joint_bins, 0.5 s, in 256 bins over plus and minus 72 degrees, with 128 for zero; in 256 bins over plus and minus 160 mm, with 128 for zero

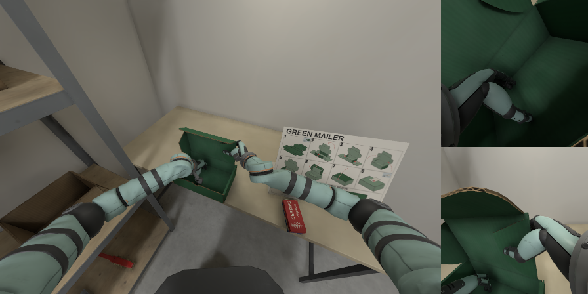R joints 44 41 -53 107 6 -53 145, 567 -53 168, 45 75 -49, 89 -42 17, 3, tips 13 24 103, 17 40 104, 4 39 104. L joints 49 30 -53 83 50 -64 50, 549 67 14, 1 0 -100, -89 45 -1, 67, tips 12 1 105, 18 -80 106, 3 -78 105. Torso joints 264. Base. Head -3 39. Camera 130 -5 614, 71 -4 -71, -5 -100 0

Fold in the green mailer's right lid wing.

127 131 127 131 127 128 130 31 127 105 136 129 146 137 128 138 132 128 128 128 128 128 128 128 216 128 128 128 128 128 128 128 128 128 129 128 128 128 128 128
